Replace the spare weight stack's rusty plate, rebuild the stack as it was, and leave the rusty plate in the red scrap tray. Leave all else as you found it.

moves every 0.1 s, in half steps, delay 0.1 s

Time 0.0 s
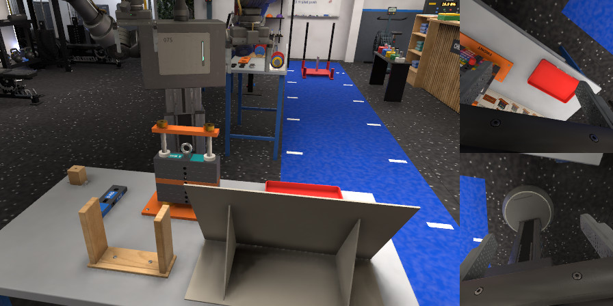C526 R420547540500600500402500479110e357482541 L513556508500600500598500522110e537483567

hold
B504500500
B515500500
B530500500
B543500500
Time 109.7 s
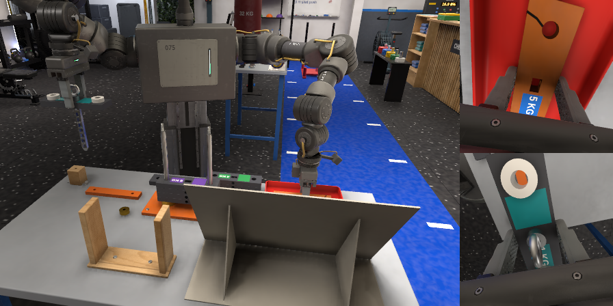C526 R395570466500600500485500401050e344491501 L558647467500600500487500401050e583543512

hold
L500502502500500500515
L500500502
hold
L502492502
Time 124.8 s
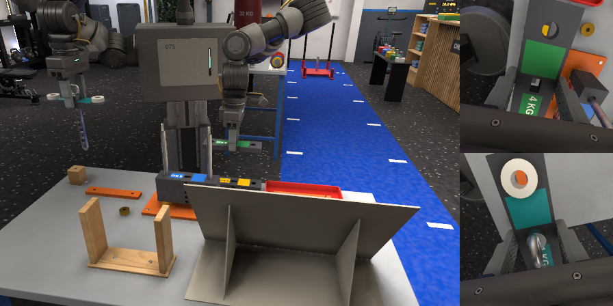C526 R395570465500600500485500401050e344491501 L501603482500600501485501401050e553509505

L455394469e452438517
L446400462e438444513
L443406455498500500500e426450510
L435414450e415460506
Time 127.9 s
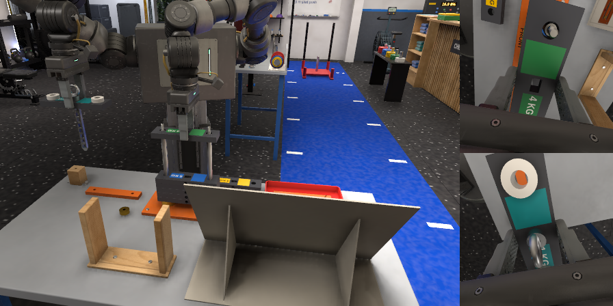C526 R395570465500600500485500401050e344491501 L471592457500600500485500401050e516507499

L502578504498500502500e509548477
L502580504494500501500e510548479
L502574504494500501500e508548481
L502558504496500502500e504542484
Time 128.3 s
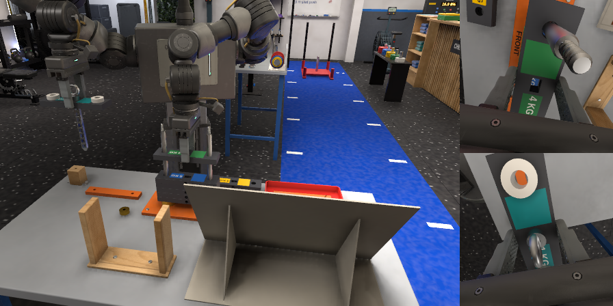C526 R395570465500600500485500401050e344491501 L471610457500600498485498401050e517518495

L502540504498500502500e501528490
L502526504e499518494
L499518506e498512496
Le498506498
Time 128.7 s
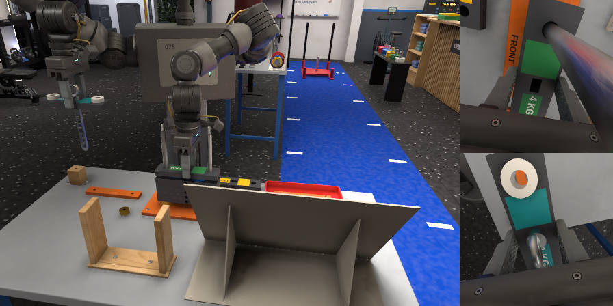C526 R395570465500600500485500401050e344491501 L471619457499600497485496401050e517523493

L502498504
hold
hold
L502502504498500500515
hold
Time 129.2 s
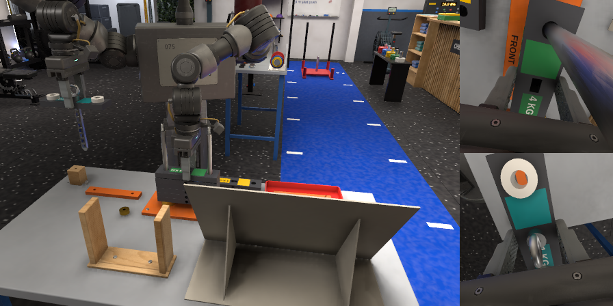C526 R395570466500600500485500401050e344491501 L471620457499600497485497401050e517523493

L502500504
L502492502
L500460500500500500500
L500426502502500500500
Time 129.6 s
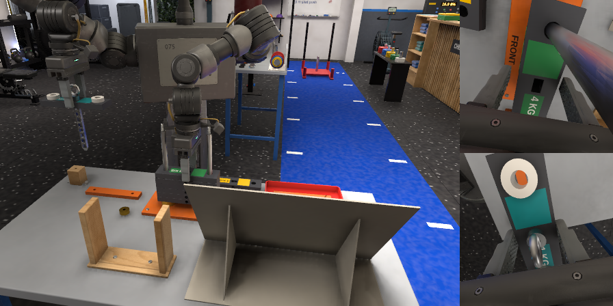C526 R395570466500600500485500401050e344491501 L471619458499600496485496401065e517522493

L502394502504500498500e493430525
L505382507506500499505e492422531
L513390528e512424534
L524414551
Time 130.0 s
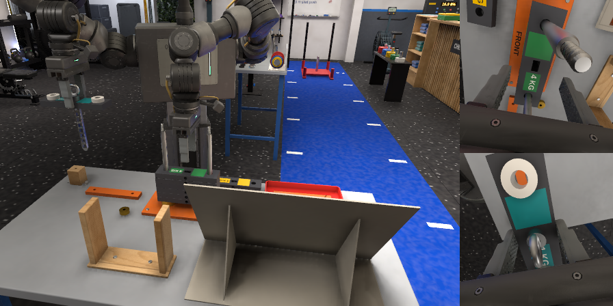C526 R395570466500600500485500401050e344491501 L471598458500600499485499401070e518507499

L544472577502500500500
L556524589
L573558587
L584566574
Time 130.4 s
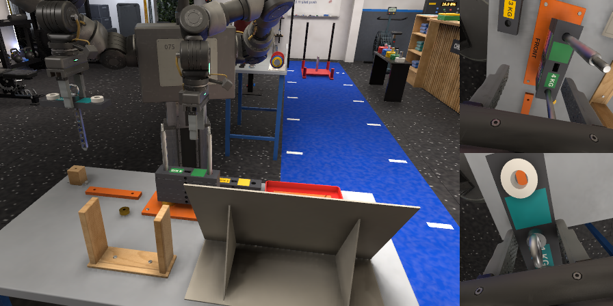C526 R395570466500600500485500401050e344491501 L480595473500600500485500401070e534505501

L594570557e592532504
L596572541
L583584528
L564594519
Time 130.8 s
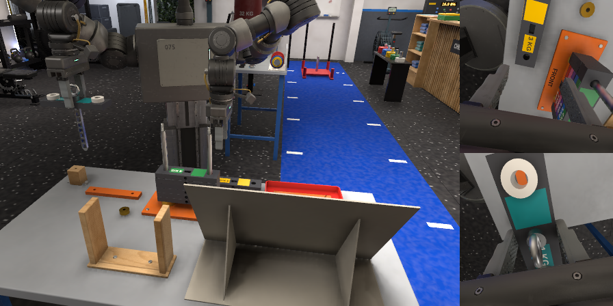C526 R395570466500600500485500401050e344491501 L498609483500600500485500401070e552513502

L537594512
L517582506
L504560502
L500540502
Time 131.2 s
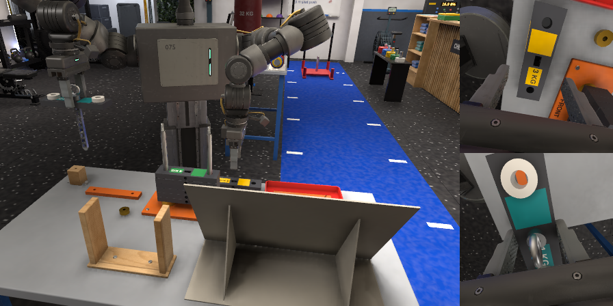C526 R395570466500600500485500401050e344491501 L505627485500600500485500401070e555526499

L500520502e493508495
Le494500497
hold
hold
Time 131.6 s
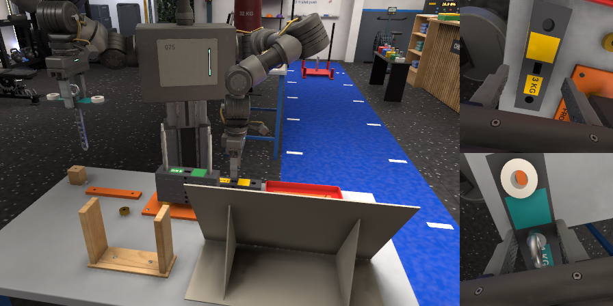C526 R395570466500600500485500401050e344491501 L505631485500600500485500401070e554528498

hold
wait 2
L500500500
hold
hold
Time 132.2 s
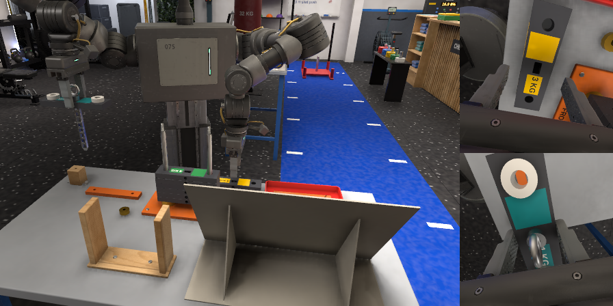C526 R395570466500600500485500401050e344491501 L504631485500600500485500401070e554528498

hold
L502524502
L502548500
L502552502
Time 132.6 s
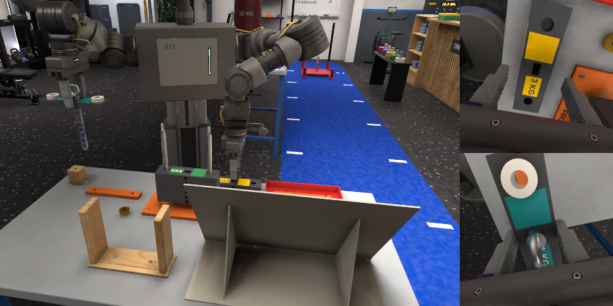C526 R395570466500600500485500401050e344491501 L504636485500600500485500401070e554532497

L502540500
L502528502
L502520502
L502512502
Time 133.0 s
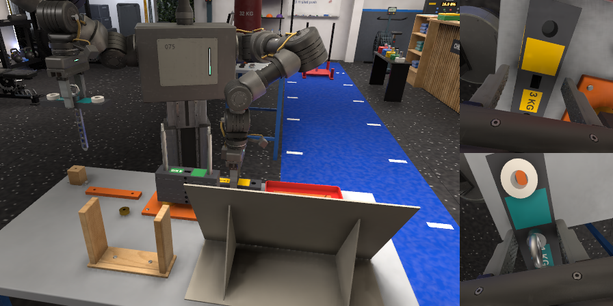C526 R395570466500600500485500401050e344491501 L505643485500600500485500401070e553537496

L502506502498500500460
L500504502500500500460
L500502502500500500460
L502500502500500500460
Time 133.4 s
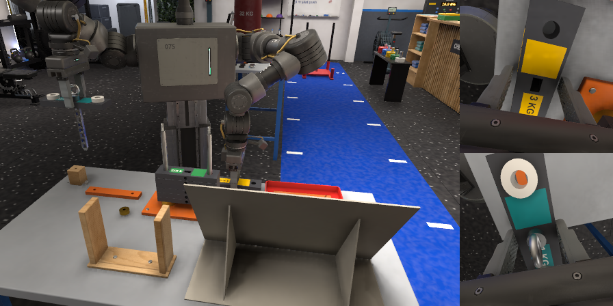C526 R395570466500600500485500401050e344491501 L505644485500600500485500401050e553538496

L502498502500500500460
L502498502500500500490
L502498502500500500490
L502498502500500500490
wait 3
L502476502
L502448502e501454508
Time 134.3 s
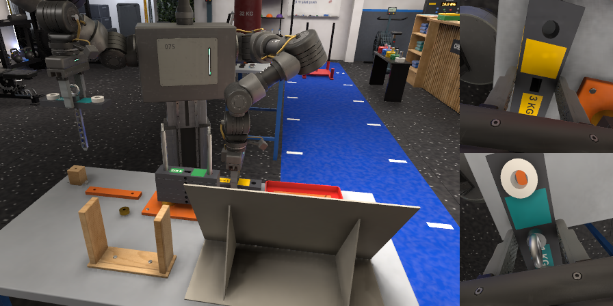C526 R395570466500600500485500401050e344491501 L505644485500600500485500401050e553539496

L500412500e504428515
L498386502e507414523
L498374502e511408529
L500376504e508412533
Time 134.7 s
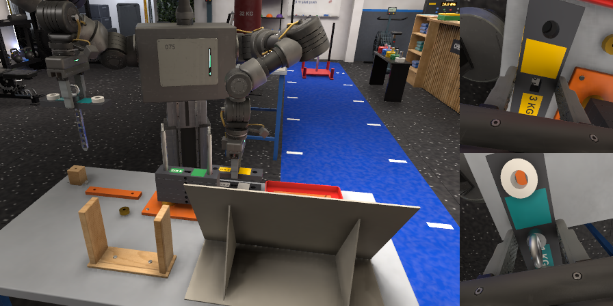C526 R395570465500600500485500401050e344491501 L505627484500600500485500401050e555522500

L498384502e504416535
L494384497e500418536
L485382490e490422535
L476384483e478428532
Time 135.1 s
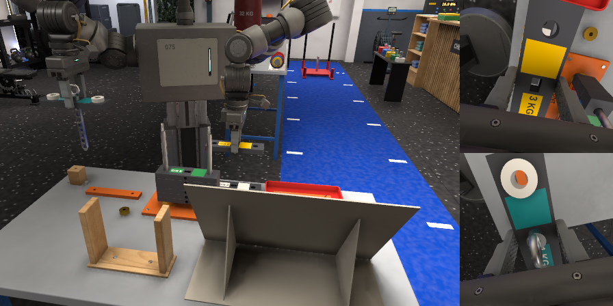C526 R395570465500600500485500401050e344491501 L504608484500600500485500401050e556510505

L463394474e461436524
L452402464e446444516
L439416455e429458504
L430432446e416470496
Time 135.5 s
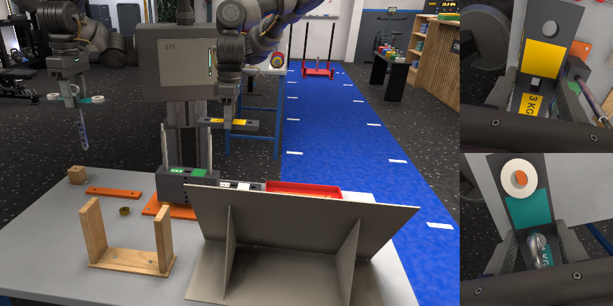C526 R395570466500600500485500401050e344491501 L496585478500600501485501401050e545496509

L420450439e401484489
L417464436e393496486
L418478438e391508486
L426488443e395514488
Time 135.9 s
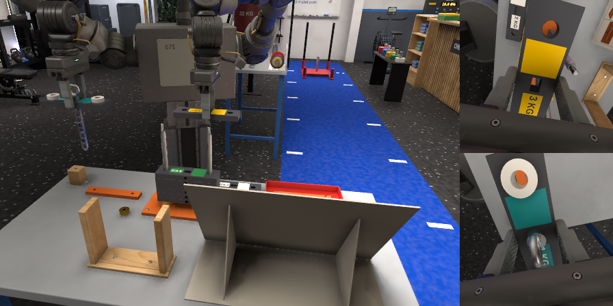C526 R395570465500600500485500401050e344491501 L480577465500600501485501401050e524495506

L448502460e425518489
L470514479e459520491
L491522493e487518490
L502522502e501514492
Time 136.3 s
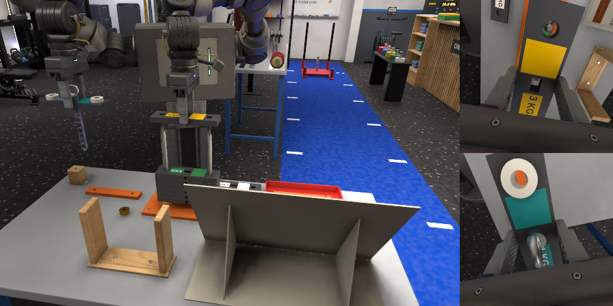C526 R394571465500600500485500401050e344491501 L470579457500600500485501401050e513499504

L506510505e507506495
Le504502498
hold
hold
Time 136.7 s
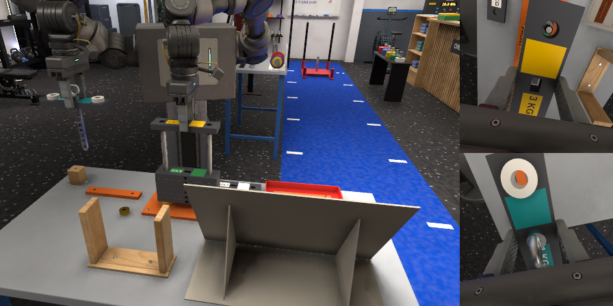C526 R395570465500600500485500401050e344491501 L471582457500600500485500401050e514500503

hold
L502492504
hold
L501492506
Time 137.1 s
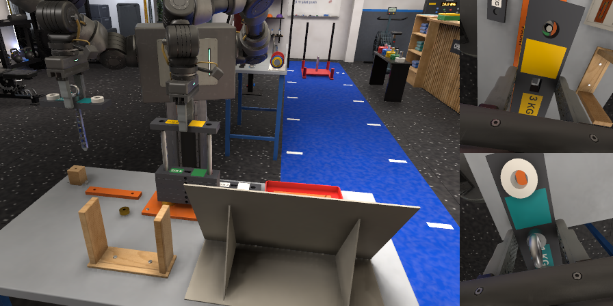C526 R395570465500600500485500401050e344491501 L471582457500600500485500401050e514500503

L501492506
hold
hold
L502504504
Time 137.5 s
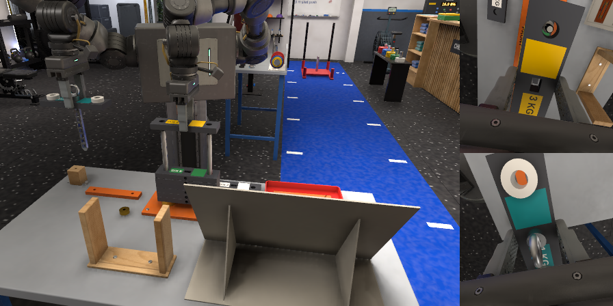C526 R395570465500600500485500401050e344491501 L471582457500600500485500401050e514500503

L502516504
L501528506
L502534504
L502552504e506530483
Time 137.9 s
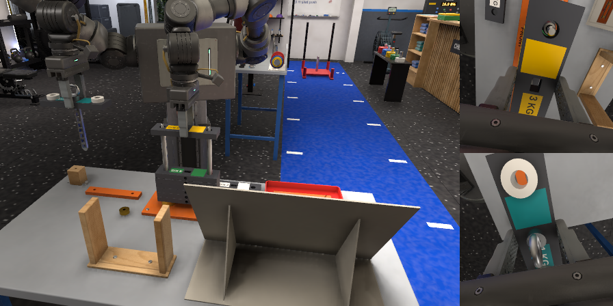C526 R395570465500600500485500401050e344491501 L471589457500600500485500401050e515504501

L502572504e506542479
L502584504e505552476
L502586504e503556476
L502570504e500544482
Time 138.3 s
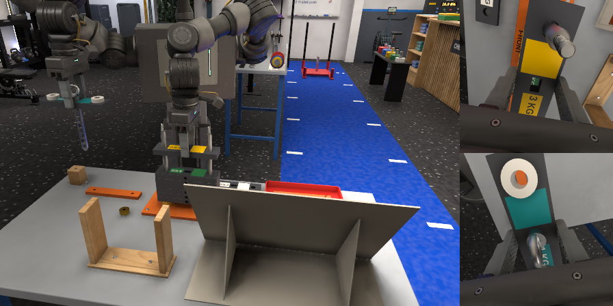C526 R395570465500600500485500401050e344491501 L471606457500600500485500401050e516515496

L502552504e500536486
L502534504e499524492
L501522506e499518494
Le500506498
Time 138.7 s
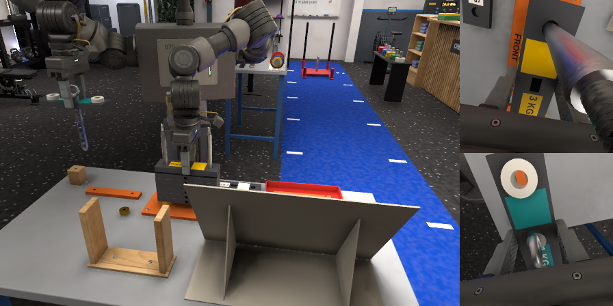C526 R395570465500600500485500401050e344491501 L471616457500600500485500401050e516521494

hold
L502496504
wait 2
L500502504500500500515
L500500504
hold
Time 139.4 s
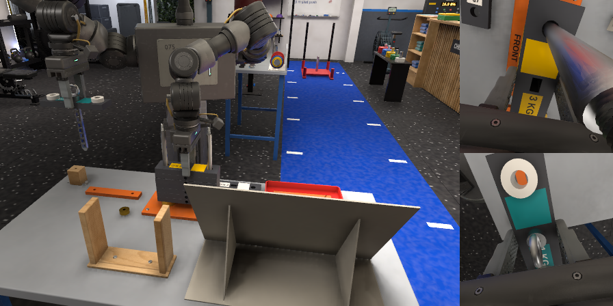C526 R395570466500600500485500401050e344491501 L471616457500600500485500401050e516521494

L502492502
L502456502
L504414504498500500505
L508386515e513418532
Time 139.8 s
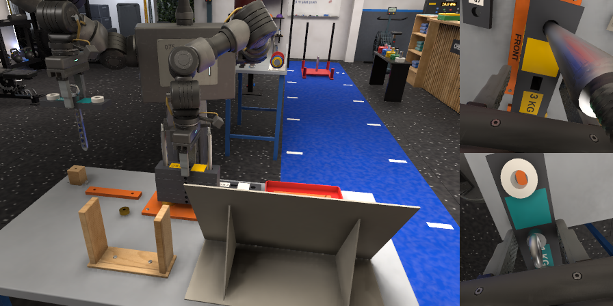C526 R395570465500600500485500401050e344491501 L471611457500600500485500401070e516516496

L516386534500500500500
L536434569
L559494599
L585536602
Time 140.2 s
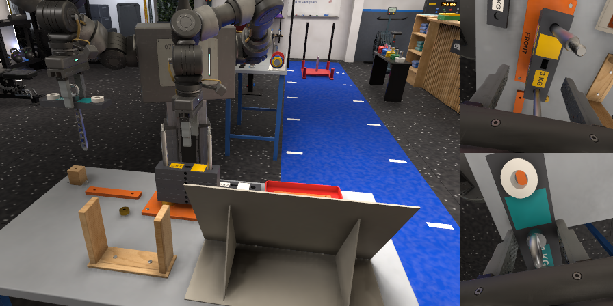C526 R394570466500600500485500401050e344491501 L475594467500600499485499401070e528504501

L605548588e617512511
L615558565e613526513
L613570547e603540512
L583596528e571564494
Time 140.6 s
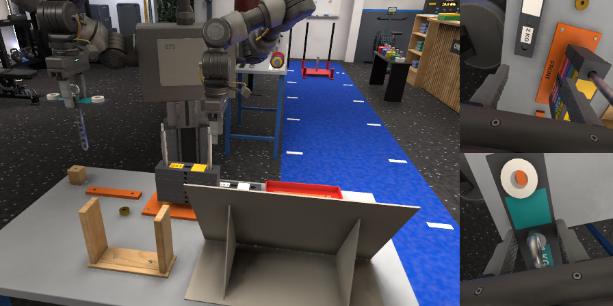C526 R395570466500600500485500401050e344491501 L495604482500600499485499401070e550509503

L551620516e537584478
L519622508e508592469
L506604503e497580473
L500574502e492556481
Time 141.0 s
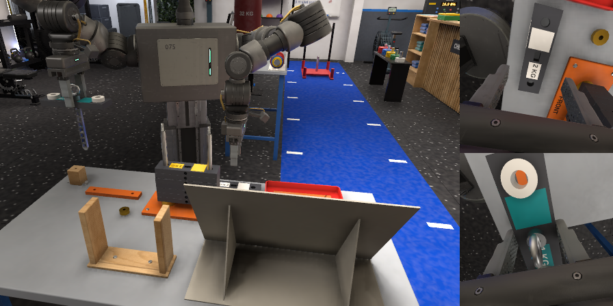C526 R395570466500600500485500401050e344491501 L505626485500600500485500401070e554526498

L502548502
L500522502
hold
L500500502
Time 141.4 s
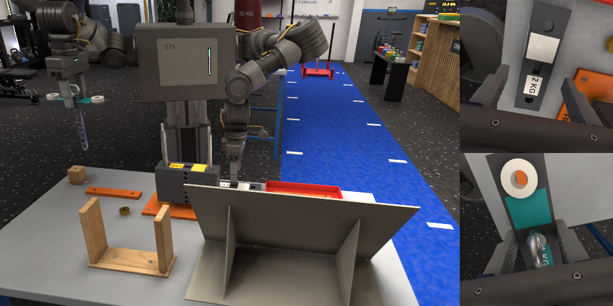C526 R395570466500600500485500401050e344491501 L505635485500600500485500401070e553531497

hold
hold
L502498502
hold
L502498500
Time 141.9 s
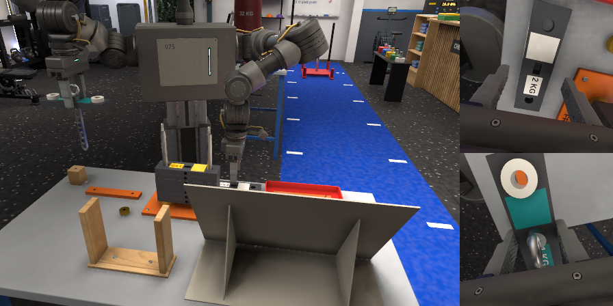C526 R395570466500600500485500401050e344491501 L505635485500600500485500401070e554531497

hold
hold
hold
L500524500
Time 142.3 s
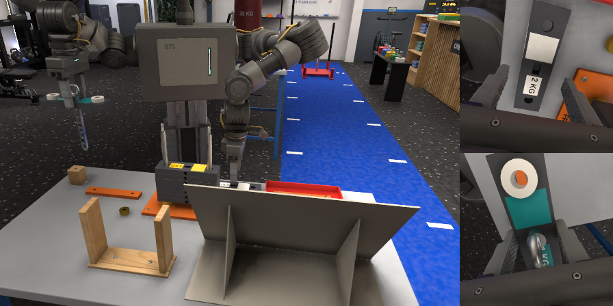C526 R395570466500600500485500401050e344491501 L505635485500600500485500401070e554531497

L500548500
L502552502
L502540500
L502528502
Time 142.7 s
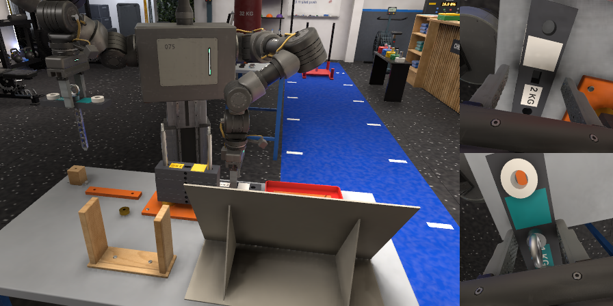C526 R395570466500600500485500401050e344491501 L505643485500600500485500401070e553537496

L500520502
L500512502
L500506502500500502460
L500504502500500502460
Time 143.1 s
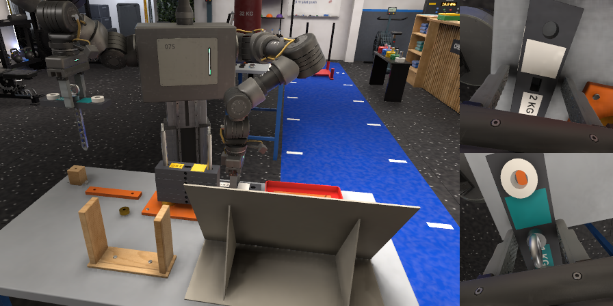C526 R395570466500600500485500401050e344491501 L505648485500600500485500401070e553541495

L502502502500500500460
L502500502500500500460
L502498502500500500490
L502498502500500500490
L502498502500500500490
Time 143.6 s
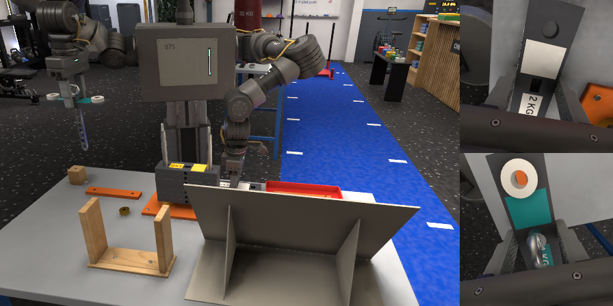C526 R395570466500600500485500401050e344491501 L505648485500600500485500401050e553542495

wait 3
L502474502
L500446502e501452506
L498410500e505422513
L500382502
